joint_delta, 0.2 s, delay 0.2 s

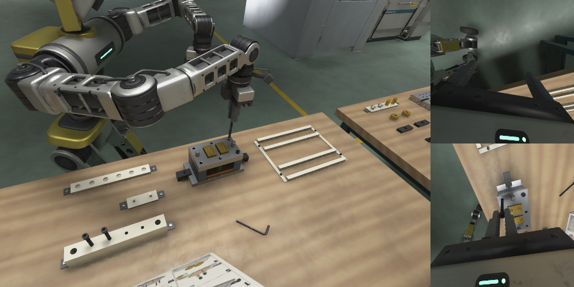R joints 100 17 -89 68 -82 97 -157, 528 -77 196, 0 0 -100, 48 -88 0, 12. L joints 104 54 -96 118 100 -91 -28, 381 200 157, 0 0 -100, 100 -3 0, 106. Torso joints 409. Base. Camera 509 -646 627, -3 71 -70, 99 12 8

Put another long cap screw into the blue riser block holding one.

R496502498504497495503489 B500500500
